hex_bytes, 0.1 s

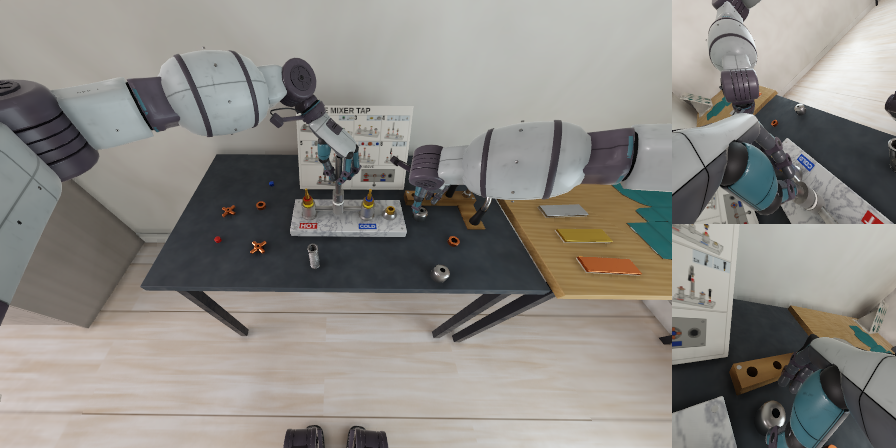R 303 556 532, 2 100 1, 78 -2 62, 60, tips 21 18 153, 34 98 154, 9 99 155. L 6 426 516, 1 100 1, -94 0 35, 5, tips 26 -45 153, 33 -68 154, 8 -72 153. Base. Head 1 52. Camera 1408, 0 78 62, 100 0 0

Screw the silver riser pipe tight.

8008008008008008007F680080080080080080080080080080680180180C7EAA81FFF800800800800800800800800800800800800800800
